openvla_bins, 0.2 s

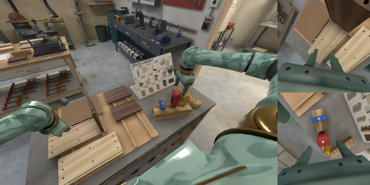R 245 -22 637, 1 70 71, -16 -70 69, 80. L -355 160 506, -18 42 89, 79 60 -13, 40. Base. Head -30 45. Camera 1552, 0 -71 -71

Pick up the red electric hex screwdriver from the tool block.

126 138 136 128 128 128 185 128 128 128 128 128 128 92 128 128 128 128 128
